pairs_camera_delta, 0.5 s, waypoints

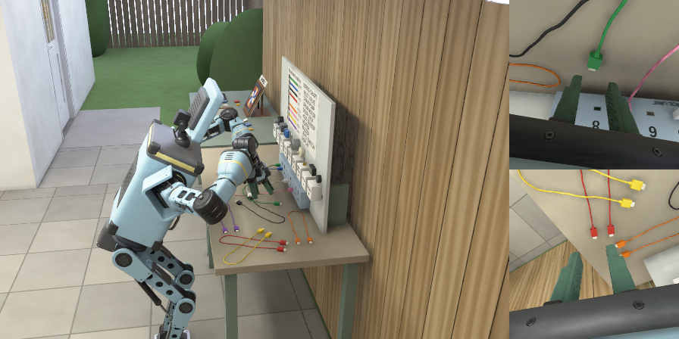R 3 97 2013, 20 90 37, 16 -41 90, 30. L 80 102 2428, 50 80 33, 6 -41 91, 30. Base. Camera 1160, 0 -91 -41

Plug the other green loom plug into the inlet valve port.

R: position x=+0 y=+0 z=+0 | L: position x=+26 y=+57 z=+22 rotation rx=+0.0 ry=+0.0 rz=+0.0 | base forward=+0 left=+0 turn_left=+0.0
